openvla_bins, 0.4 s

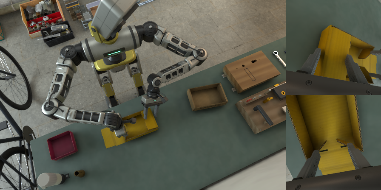R -105 185 1034, 17 35 92, 35 85 -39, 63. L 43 115 1054, -8 91 41, -87 14 -48, 56. Base. Camera 1081, -4 -39 -92

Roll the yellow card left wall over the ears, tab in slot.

128 128 128 128 128 128 147 128 133 146 140 180 103 104 128 128 128
